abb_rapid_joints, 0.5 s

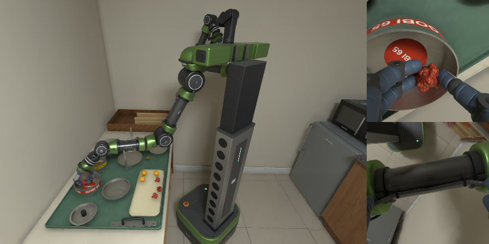R joints -5 80 126 -4 115 2, 275 -196 1514, 0 0 -100, 100 0 0, 126, tips 0 -75 146, 12 74 147, -12 74 147. L joints 70 20 76 -17 -44 -142, 291 821 901, 20 24 -95, -13 97 21, 18, tips 0 18 146, 12 -16 146, -12 -19 148. Torso joints 699. Base. Camera -605 895 1697, 65 -59 -48, -66 -75 3
T_ROB_R: MoveAbsJ [-5.0,79.7,125.6,-3.5,114.7,2.3], vmax, fine, tool0;
T_ROB_R: g_MoveTo 126.1;
T_ROB_R: Set_thumb [0.0,-74.8,145.6];
T_ROB_R: Set_index [11.5,73.6,146.7];
T_ROB_R: Set_middle [-11.5,73.6,146.7];
T_ROB_L: MoveAbsJ [70.0,20.2,75.6,-17.3,-44.3,-141.9], vmax, fine, tool0;
T_ROB_L: g_MoveTo 18.3;
T_ROB_L: Set_thumb [0.0,17.9,146.0];
T_ROB_L: Set_index [11.5,-15.7,146.5];
T_ROB_L: Set_middle [-11.5,-19.3,147.6];
Set_torso [699.0];
Set_base [0.0,0.0,0.0];

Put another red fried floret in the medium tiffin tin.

T_ROB_L: MoveAbsJ [70.6,20.0,70.2,-17.3,-37.8,-140.1], vmax, fine, tool0;
T_ROB_L: g_MoveTo 3.8;
T_ROB_L: Set_thumb [0.0,13.2,144.6];
T_ROB_L: Set_index [11.5,-14.1,146.0];
T_ROB_L: Set_middle [-11.5,-14.2,146.1];
Set_base [0.0,-0.1,0.0];
